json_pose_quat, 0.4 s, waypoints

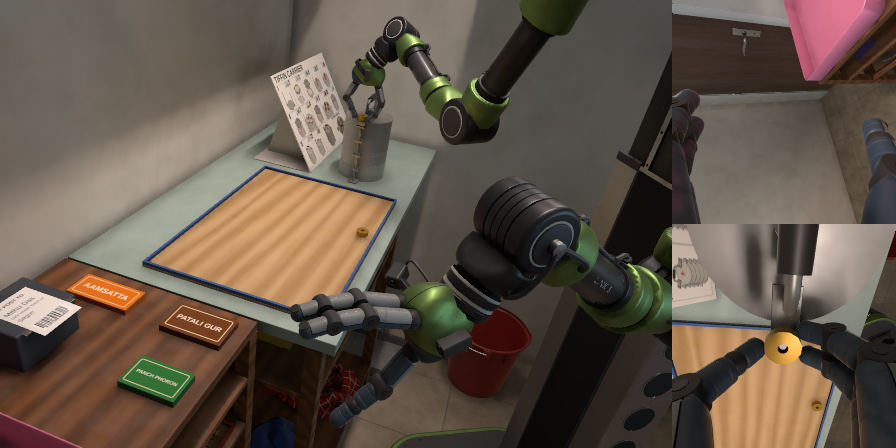R 267 -716 209, -1 0 -100, -94 35 1, 25, tips 0 -24 144, 12 18 146, -12 19 146. L 565 316 294, 92 18 -34, -33 -6 -94, 126, tips 0 75 145, 12 -74 147, -12 -74 147. Base. Camera 672 670 663, -22 -84 -49, -97 19 12
{"right": {"position": [0.267, -0.716, 0.209], "rotation": [0.005, 0.569, -0.823, -0.003], "gripper": 0.025, "thumb": [0.000, -0.024, 0.144], "index": [0.012, 0.018, 0.146], "middle": [-0.012, 0.019, 0.146]}, "left": {"position": [0.565, 0.316, 0.294], "rotation": [0.446, -0.631, 0.519, -0.364], "gripper": 0.126, "thumb": [0.000, 0.075, 0.145], "index": [0.012, -0.074, 0.147], "middle": [-0.012, -0.074, 0.147]}, "base": [0.000, 0.000, 0.000]}

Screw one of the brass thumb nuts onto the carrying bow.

{"right": {"position": [0.268, -0.716, 0.210], "rotation": [0.002, 0.689, -0.725, 0.000], "gripper": 0.005, "thumb": [0.000, 0.003, 0.132], "index": [0.012, -0.003, 0.137], "middle": [-0.012, -0.003, 0.137]}, "left": {"rotation": [0.446, -0.632, 0.519, -0.365]}}
